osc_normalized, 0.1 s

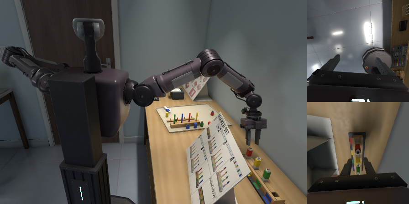R 157 -756 147, -30 -10 -95, 30 -95 1, 36. L 404 380 94, 0 0 -100, 0 -100 0, 110. Base. Camera -693 -390 706, 90 15 -41, 17 -98 2

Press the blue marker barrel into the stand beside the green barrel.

[0.154, 0.040, 0.019, 0.048, -0.143, 0.025, 0.34, 0.000, 0.000, 0.000, 0.000, 0.000, 0.000, -1.00, 0.000, 0.000, 0.000]
